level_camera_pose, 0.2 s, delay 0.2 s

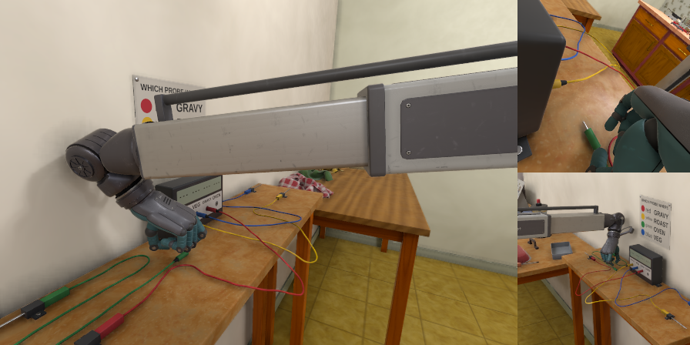R -153 271 472, -4 99 14, 99 2 13, 10, tips 17 27 104, 18 68 105, 6 36 87, -9 32 78, -18 32 70. Base. Camera 293, 1 22 98, 100 -3 0
R462568368496599514599502513010t500500500i500500500m500500500r500500500l500500500 B500500500

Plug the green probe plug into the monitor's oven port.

R463574369496599514599503513010
